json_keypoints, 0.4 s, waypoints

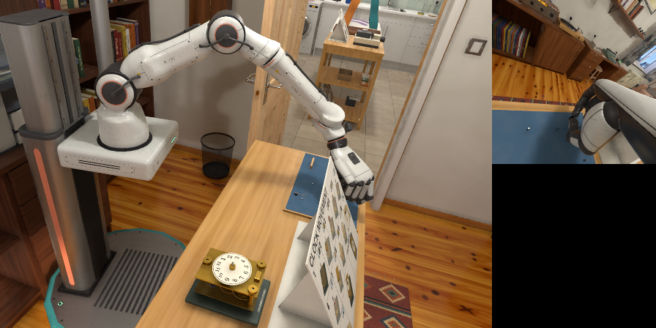R 824 20 853, 4 -3 -100, 74 -67 5, 0, tips 25 55 154, 26 81 156, 9 63 93, -14 59 83, -31 58 75. Base. Camera 521 -917 1537, -5 84 -54, 99 13 10
{"arm": {"points": [819.7, 24.2, 973.3, 816.9, 27.2, 852.9, 831.7, 13.8, 853.9], "thumb": [24.7, 55.1, 154.3], "index": [26.1, 81.5, 156.2], "middle": [9.0, 63.1, 93.1], "ring": [-14.4, 59.3, 83.0], "little": [-31.1, 58.3, 75.5]}, "base": [0.0, 0.0, 0.000]}

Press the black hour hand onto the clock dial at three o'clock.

{"arm": {"points": [808.6, 10.0, 1071.1, 804.8, 13.3, 950.8, 820.8, -0.8, 951.8], "thumb": [25.4, 59.2, 152.5], "index": [26.7, 76.8, 154.0], "middle": [9.0, 63.5, 90.1], "ring": [-14.3, 61.6, 79.8], "little": [-30.0, 58.9, 73.3]}, "base": [0.4, -0.2, 0.001]}
